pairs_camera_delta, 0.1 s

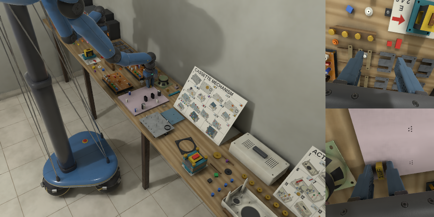R -92 -169 1797, -5 75 66, -81 36 -47, 27. L -464 -533 1941, -5 76 65, -57 -55 60, 60. Base. Camera 1068, 4 -76 -65

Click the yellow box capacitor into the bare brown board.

R: position x=-1 y=+0 z=-1 grip=-27 | L: position x=+0 y=+0 z=+0 | base forward=+0 left=+0 turn_left=+0.0
